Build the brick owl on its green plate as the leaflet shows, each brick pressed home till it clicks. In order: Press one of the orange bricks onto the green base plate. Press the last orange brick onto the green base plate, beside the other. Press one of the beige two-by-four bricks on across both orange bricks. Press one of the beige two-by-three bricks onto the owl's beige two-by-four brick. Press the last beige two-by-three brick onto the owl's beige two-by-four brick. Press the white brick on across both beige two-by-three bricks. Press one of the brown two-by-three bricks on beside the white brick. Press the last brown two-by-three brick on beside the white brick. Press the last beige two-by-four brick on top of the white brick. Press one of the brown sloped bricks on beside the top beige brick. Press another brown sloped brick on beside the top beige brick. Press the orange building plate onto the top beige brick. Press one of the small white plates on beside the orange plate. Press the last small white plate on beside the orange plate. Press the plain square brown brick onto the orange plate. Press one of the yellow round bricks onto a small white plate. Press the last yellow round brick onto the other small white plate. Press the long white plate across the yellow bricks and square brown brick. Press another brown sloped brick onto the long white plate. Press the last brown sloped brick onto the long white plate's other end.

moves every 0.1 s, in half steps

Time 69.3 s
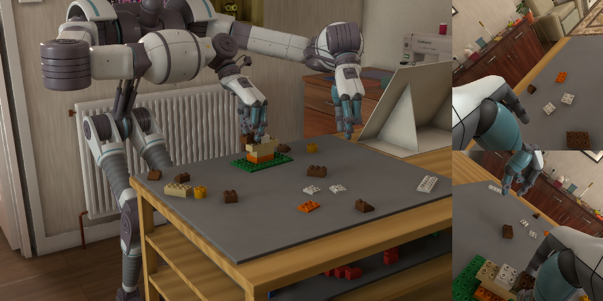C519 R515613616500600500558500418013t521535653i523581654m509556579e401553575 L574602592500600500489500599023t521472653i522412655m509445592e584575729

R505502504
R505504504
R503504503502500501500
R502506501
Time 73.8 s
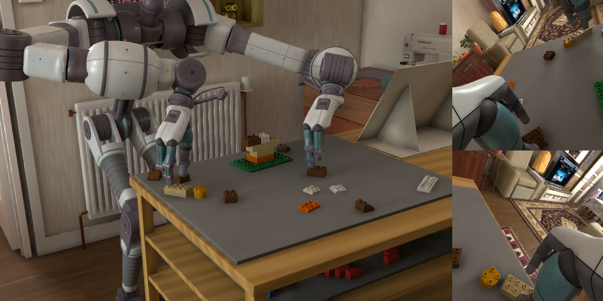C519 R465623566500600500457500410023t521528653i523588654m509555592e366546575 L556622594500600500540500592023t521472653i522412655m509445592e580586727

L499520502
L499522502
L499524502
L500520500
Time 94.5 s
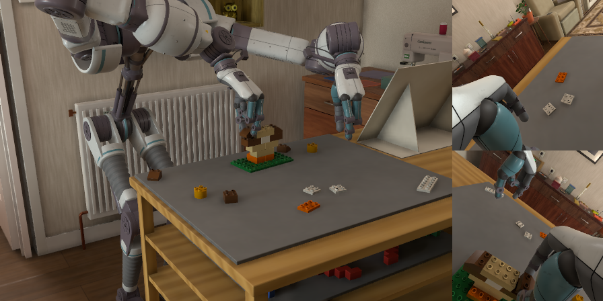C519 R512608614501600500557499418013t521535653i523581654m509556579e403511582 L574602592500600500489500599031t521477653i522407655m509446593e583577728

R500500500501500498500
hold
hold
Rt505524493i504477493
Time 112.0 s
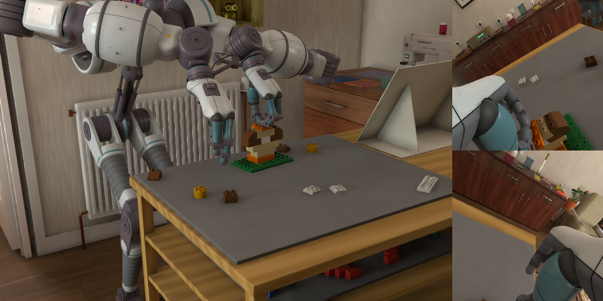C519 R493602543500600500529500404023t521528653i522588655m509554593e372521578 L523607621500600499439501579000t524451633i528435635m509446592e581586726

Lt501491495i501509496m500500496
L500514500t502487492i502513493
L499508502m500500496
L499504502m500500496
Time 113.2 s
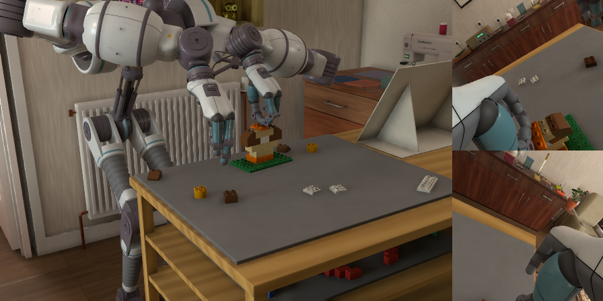C519 R493602543500600500528500404023t521528653i522588655m509554593e372521578 L523606621500600500439500579000t523451633i528437634m509445579e581585726

Lt503489494i502509495
Lt502493496i501505497m500499497
Lt501497498i500501499
Lt500501499i499498500
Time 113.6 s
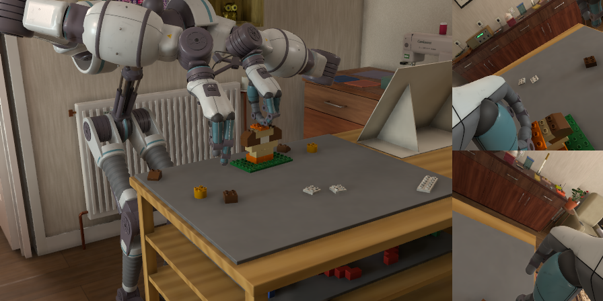C519 R493602543500600500528500404023t521528653i522588655m509554593e372521578 L523606621500600500439500579000t524451633i529436635m509444577e581585725

Li499498500m500501503
L501496498t500501499i500498500m500501505
L504482493t500508501i499490502m500501507
L511472475t500518503i497478503m499499508
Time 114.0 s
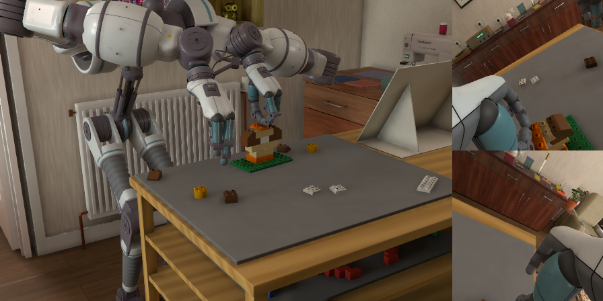C519 R493602543500600500528500404023t521528653i522588655m509554593e372521578 L524604621500600500439500579000t524453632i528432635m509445581e581585725

L528482437500498500500t500525503i496473502m500500507e495484466
L544504403i497480500m500500508e487490451
L554524383500498500500t500511500m500501506e480496443
L557534377498498499500t500503499m500501505e476506442
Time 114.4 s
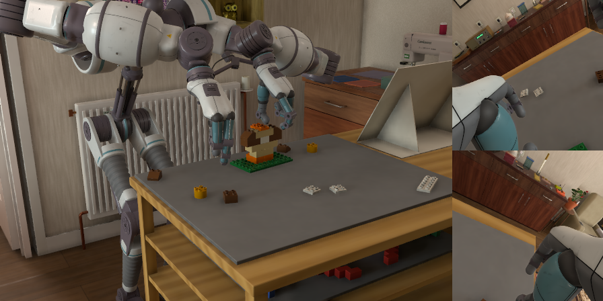C519 R493602543500600500528500404023t521528653i522588655m509554593e372521578 L530603606500600501438499579030t523477635i525407637m509445590e578582715

L558538375i499500500e472508438
L557540377496496499500i500501500e469508436
L555546378e466508436
L550556390t500499500i500501500e465512440
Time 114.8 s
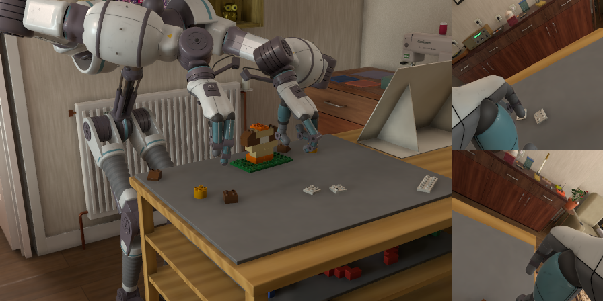C519 R493602543500600500528500404023t521528653i522588655m509554593e372521578 L543612577499600501437498577032t524478634i524406637m509446593e572583702

L539568415497498497500e469520457
L526572446e475526473
L514558475e487526494
L504540493e495520503
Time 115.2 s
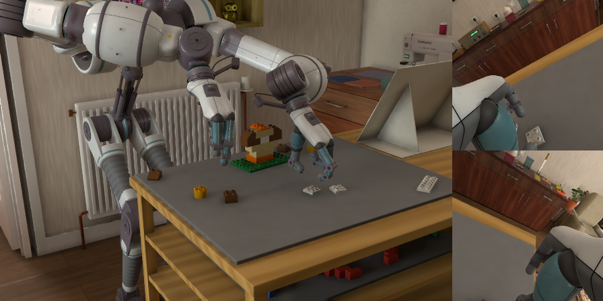C519 R493602542500600500528500404023t521528653i522588655m509554593e372521578 L549625564500600501436499577030t523477634i524406637m509446593e566587695

L500520500
hold
hold
hold
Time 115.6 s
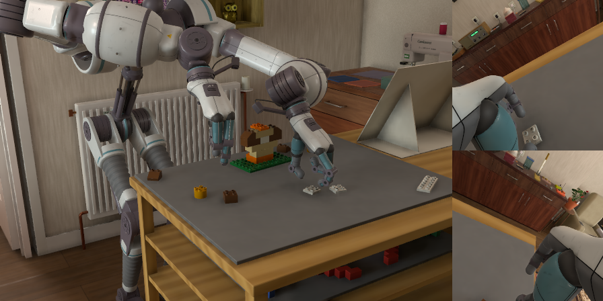C519 R493602543500600500528500404023t521528653i522588655m509554593e372521578 L549627564500600500436500577030t523477634i524406637m509446593e566589695

L501506498t501498499i501502499
L503514500t501495499i501505499
L502520501i501505499
L502520501500498500500
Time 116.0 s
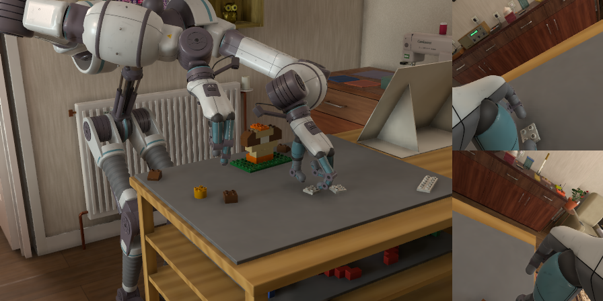C519 R493602543500600500528500404023t521528653i522588655m509554593e372521578 L549630564500600500436500577025t524473634i525410636m509446593e566590695

L500518500i500503500
L500516500t500500499i500502499
L500512500t500495499i501506498m500500497
L500508500t500499500i500500499m499500500
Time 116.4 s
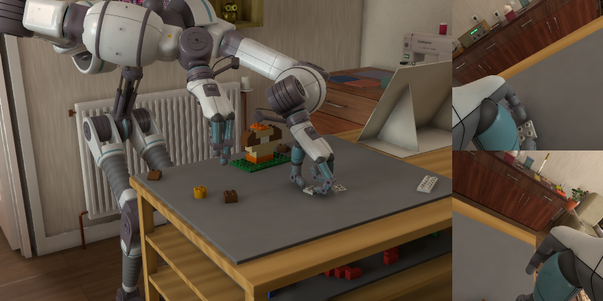C519 R493602543500600500528500404023t521528653i522588655m509554593e372521578 L549633564500600500435500576019t524470633i526415634m509446592e565592696

L500504500i500499500
Lm500500502
hold
hold
L500502500t500497500i500503501
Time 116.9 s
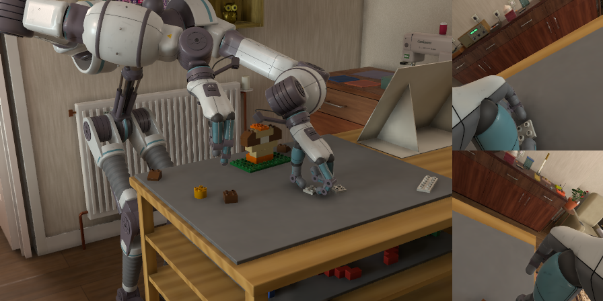C519 R493602543500600500528500404023t521528653i522588655m509554593e372521578 L549634564500600500435500576021t524471633i525413635m509446593e565592696

Lt500493500i501506501
L500502500t500490500i501509501
Lt500499499i500501499m500500499
Lt500496498i500504497m500500497
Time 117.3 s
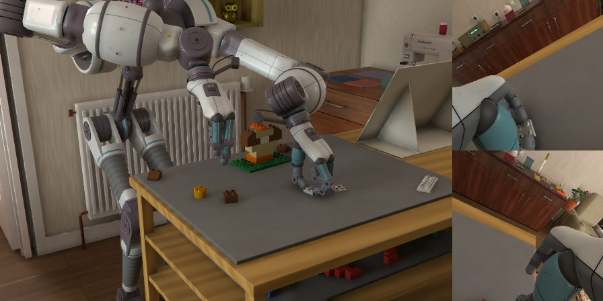C519 R493602543500600500528500404023t521528653i522588655m509554593e372521578 L549634564500600500435500576013t524465633i526418635m509446593e565592696

L500498500t501490495i502510494m500501496
L500484500t501486495i502513495m500501496
L497468503i502513495m500500496
L484446521t501486494i502514495m500500496e515476510
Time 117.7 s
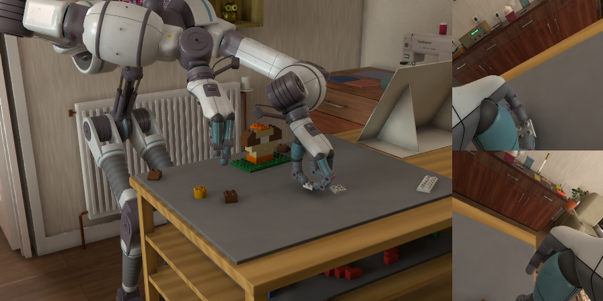C519 R493602542500600500528500404023t521528653i522588655m509554593e372521578 L549631564500600500435500576012t524465633i526419635m509446588e566591696

L469430545500502500500t502485494m500500496e524470521
L452428570500504500500m500500496e529478536
L439436585500504503500m500500496e527488542
L434444594500504503500e526490544
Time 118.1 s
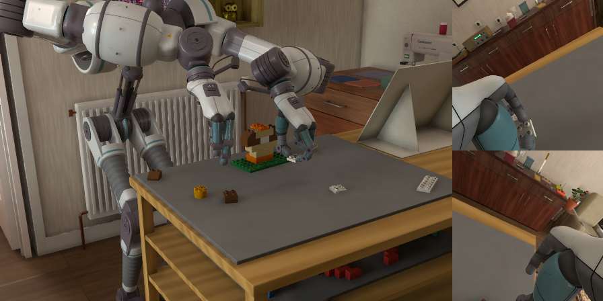C519 R493602543500600500529500404023t521528653i522588655m509554593e372521578 L539615580500600498437501577012t525465634i526419635m509446583e571587702

L433446595502504501500t501485493i503514493m500500496e523488538
L433448595503504500500e521490534
L431446594503506503500e516486527
L433450595m500498499e514486523
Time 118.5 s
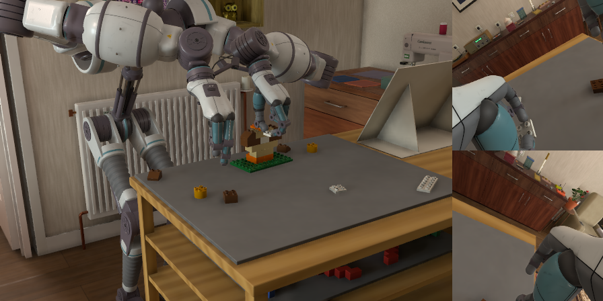C519 R493602542500600500528500404023t521528653i522588655m509554593e372521578 L525604600500600498439502580012t524465634i527419635m509446579e576584710

L436458592503504503500e511488518
L445486579
L458514561503502500500
L477530533
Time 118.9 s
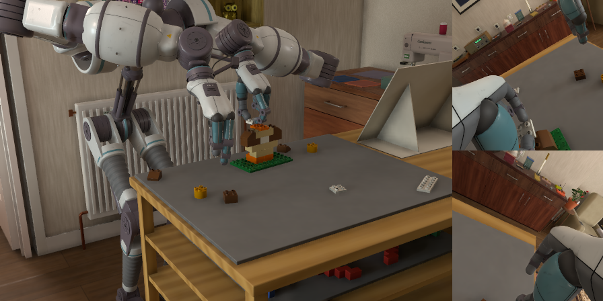C519 R493602543500600500529500404023t521528653i522588655m509554593e372521578 L515602614500600497440502580013t524465634i527419635m509444579e577585715

L491528511
L499518502
L500510500
hold
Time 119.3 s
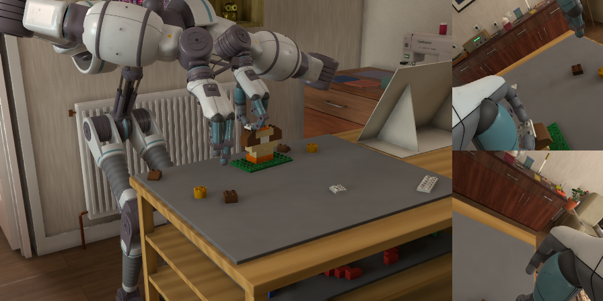C519 R493602542500600500528500404023t521528653i522588655m509554593e372521578 L514606615499600498441501580013t524465634i527419635m509444579e577587716

hold
hold
L502500501502498501500
L503502503500494503500
L503504503500494503500
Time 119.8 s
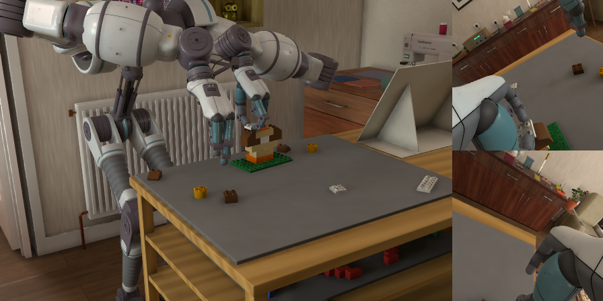C519 R493602543500600500528500404023t521528653i522588655m509554593e372521578 L514606615499600499440500580013t524465634i527419635m509444579e577587716

L502504504500494503500
L502504501
L502506501
L500506500
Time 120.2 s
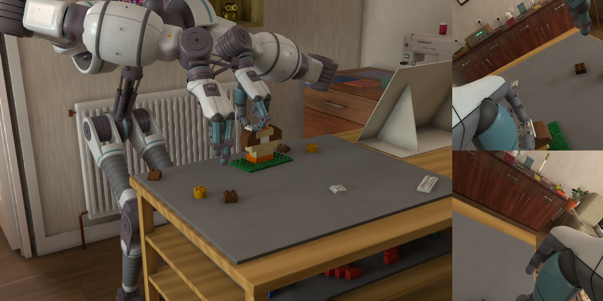C519 R493602543500600500528500404023t521528653i522588655m509554593e372521578 L515607616497600499437499578013t524465634i527419635m509444579e577588716

L500508500
L500510500
L500514500
L500520500
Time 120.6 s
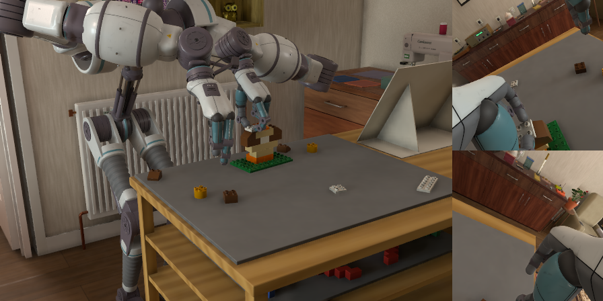C519 R493602543500600500528500404023t521528653i522588655m509554593e372521578 L515608616497600498437500578013t524465634i527419635m509444579e577589717

L500522500e500502506
L499518502
hold
L500514500
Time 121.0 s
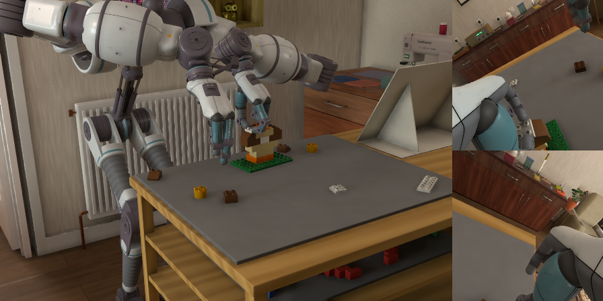C519 R493602543500600500528500404023t521528653i522588655m509554593e372521578 L515609616497600498437500578013t524465633i527419635m509444579e577589717

hold
L500514500
Lt503484494i502514495
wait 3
R506506508500502500500 L500506500t501492498i500507498
R513514519500504500500 L500500500t499500500i500501500
R520542535500508500500e534510495 L500500500t500501500i500499500
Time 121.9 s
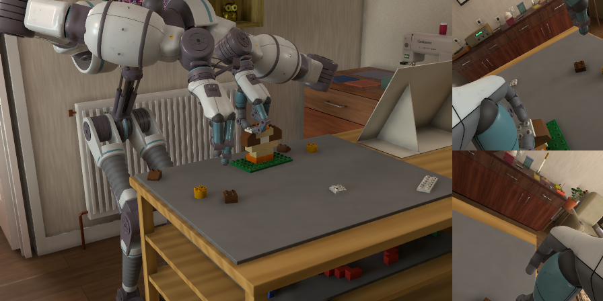C519 R494602544500600500528500404023t521528653i522588655m509554593e373521578 L515609616497600499437499578013t524465633i527419635m509444579e577589717

R524570545500514500500e549518492 L500498500
R521584542500516500500e555524492 L500496500t500502500i500498500
R515580529499514502500 L501490498t500502500i500498500
R508560515 L501476498t500505500i499495500m500501504
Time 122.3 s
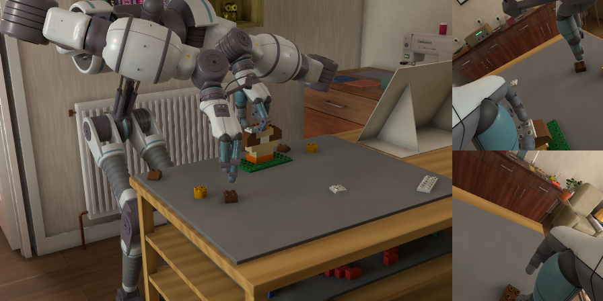C519 R498616552500600500518500402023t521528653i522588655m509554593e383526576 L515608616497600499437499578015t524466633i527417635m509444579e577588717

R503538505500502500500 L505464494m500500507
R499516502 L529462470501504498500i499497500m500500507
L554472444501510498500i499499500m500500507e507472495
L577498424500514500500m500501506e508482507
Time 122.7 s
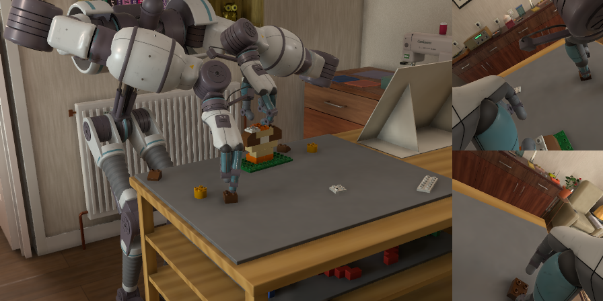C519 R499623554500600500516500401023t521528653i522588655m509554593e385529576 L520601610498600500440499580021t524471633i526413635m509445587e578584715

L588526417497518500500m500501506e505498512
L590546414497518500500e501510508
L590550414497518497500e497510500
L588548414497520497500e494508492
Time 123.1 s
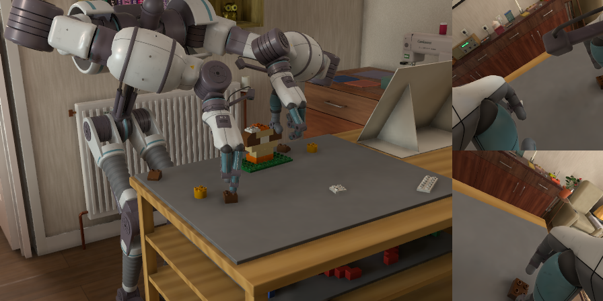C519 R499623554500600500517500401023t521528653i522588655m509554593e385529576 L539608592498600501450498587021t524471633i525413635m509446593e578584715

L588548414497520497500e490510484
L588548414496518499500e487510475
L586550416496518499500e484508467
L576548428497514497500e482508466
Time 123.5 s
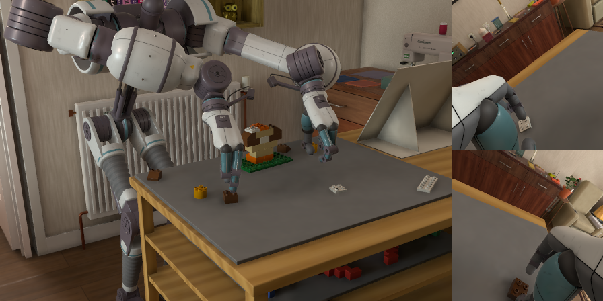C519 R499623553500600500517500401023t521528653i522588655m509554593e385529576 L557618574499600501463499593021t524471633i525413635m509446593e575585709

L560546443497510497500e482510469
L537540463e487512481
L517532483
L504520495
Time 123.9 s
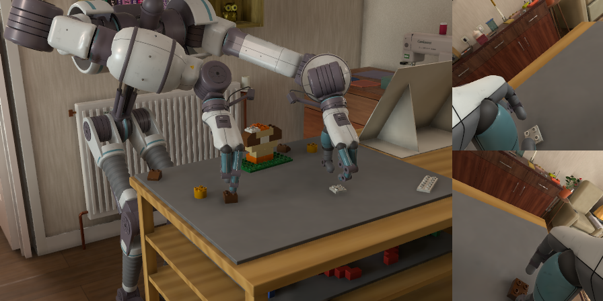C519 R499623553500600500517500401023t521528653i522588655m509554593e385529576 L565626566500600501468499595021t524471633i525413635m509446593e572586704

hold
hold
hold
L501508498
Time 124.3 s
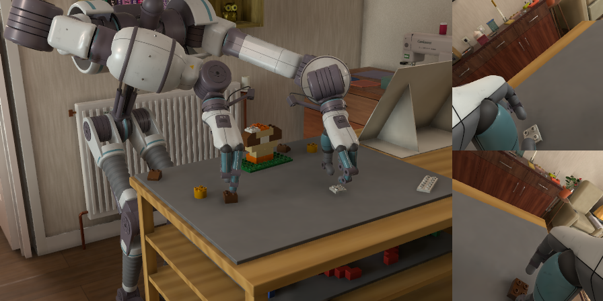C519 R499623554500600500517500401023t521528653i522588655m509554593e385529576 L565627566500600500467500595021t524471633i525413635m509446593e572587704

L503516497
L501522496
L500524497
L500522500
